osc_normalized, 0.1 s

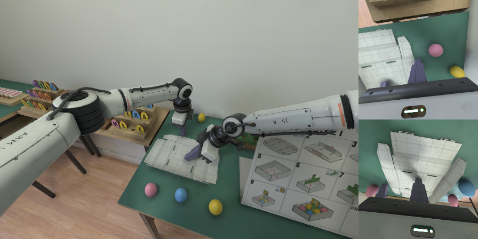R 486 41 19, 8 51 -86, -99 13 -1, 0. L 620 85 22, 15 -2 -99, 98 -12 15, 0. Base. Camera 150 15 505, 75 14 -64, 19 -98 0

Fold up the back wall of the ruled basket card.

[0.000, 0.000, 0.000, 0.000, 0.000, 0.000, 1.00, -0.028, -0.001, -0.010, 0.000, 0.000, 0.000, 1.00, 0.000, 0.000, 0.000]
